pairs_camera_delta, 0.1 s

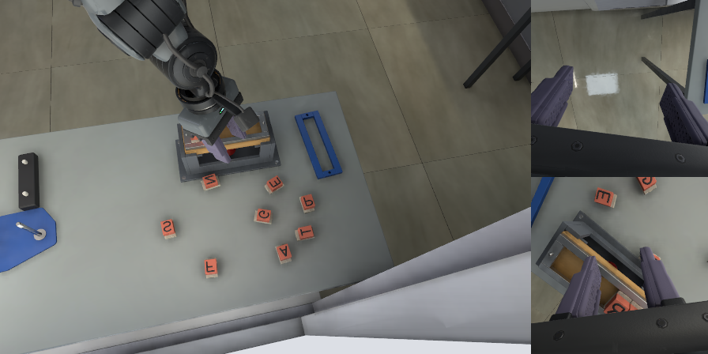R -63 -59 646, 21 46 86, -48 81 -32, 44. L 486 -129 523, -11 53 84, -99 -8 -8, 94. Base. Camera 1536, 5 -39 -92

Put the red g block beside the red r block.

R: position x=+12 y=+12 z=+1 rotation rx=-1.1 ry=+2.2 rz=+8.8 | L: position x=+0 y=+0 z=+0 | base forward=+0 left=+0 turn_left=+0.0
